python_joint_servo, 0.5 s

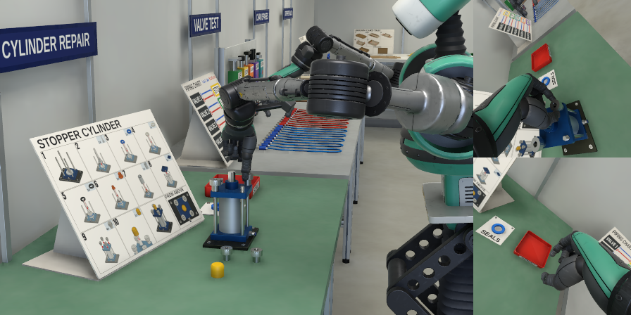R joints 54 77 -28 128 70 -85 43, 447 -288 231, 0 0 -100, 100 -1 0, 23, tips 15 20 124, 15 73 125, 6 44 75, -10 40 66, -22 39 60. L joints 113 48 -108 105 119 -50 -34, 464 70 147, 0 1 -100, -18 98 1, 8, tips 13 -31 124, 16 -64 126, 7 -44 69, -10 -40 60, -21 -40 55. Torso joints 270. Base. Camera 178 1563 525, 20 -96 -22, -98 -20 0
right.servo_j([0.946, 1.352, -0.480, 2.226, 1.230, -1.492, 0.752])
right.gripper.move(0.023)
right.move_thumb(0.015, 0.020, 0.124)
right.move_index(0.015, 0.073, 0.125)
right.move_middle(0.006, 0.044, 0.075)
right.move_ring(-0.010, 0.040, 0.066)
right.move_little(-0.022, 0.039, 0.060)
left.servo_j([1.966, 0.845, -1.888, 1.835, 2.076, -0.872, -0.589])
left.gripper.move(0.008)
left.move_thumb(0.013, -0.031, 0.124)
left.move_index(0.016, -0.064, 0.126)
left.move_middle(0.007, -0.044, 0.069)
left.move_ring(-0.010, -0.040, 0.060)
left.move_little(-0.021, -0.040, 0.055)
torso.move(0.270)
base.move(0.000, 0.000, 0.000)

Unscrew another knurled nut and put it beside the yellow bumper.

right.servo_j([0.942, 1.349, -0.476, 2.227, 1.228, -1.495, 0.753])
right.move_index(0.015, 0.072, 0.125)
right.move_middle(0.007, 0.044, 0.074)
right.move_little(-0.021, 0.039, 0.060)
left.servo_j([2.177, 0.848, -2.080, 2.121, 1.341, -0.789, 0.785])
left.gripper.move(0.000)
left.move_thumb(0.019, -0.047, 0.119)
left.move_index(0.019, -0.046, 0.119)
left.move_middle(0.007, -0.044, 0.063)
left.move_ring(-0.010, -0.041, 0.057)
left.move_little(-0.021, -0.041, 0.051)
